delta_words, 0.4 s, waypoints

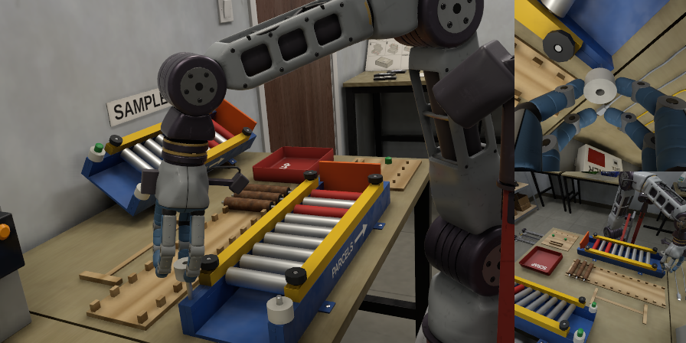R -150 326 642, -22 97 -7, 29 0 -96, 28, tips 18 -22 146, 18 23 147, -18 12 144, -18 -12 144. Camera 434, -3 30 95, 99 10 0

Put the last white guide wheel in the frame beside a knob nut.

R down 8 away 1 tipnear 1 tipleft 1 close 15t500503499i499494499m500503501r500496502
